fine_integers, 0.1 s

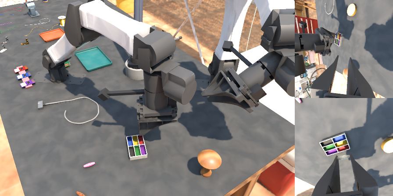R 349 48 60, -1 4 -100, -99 -13 0, 29. L 301 221 150, 19 -71 -68, -18 65 -73, 26. Camera 820 103 575, -76 -6 -65, -8 100 0
34930,4771,6012,-23429,20502,536,2898,30067,22112,15040,-3664,27666,-12128,2645

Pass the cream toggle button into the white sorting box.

34920,4696,5270,-24530,19456,77,2581,30068,22086,15023,-3674,27669,-12130,2589
